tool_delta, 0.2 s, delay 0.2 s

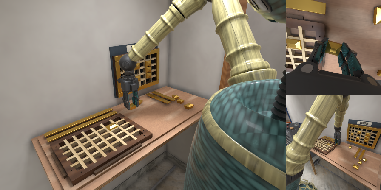R -78 429 845, 1 100 0, 83 -1 55, 41. Camera 533, -1 41 91, 100 3 0

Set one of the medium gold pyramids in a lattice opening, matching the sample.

R471389500501500493490
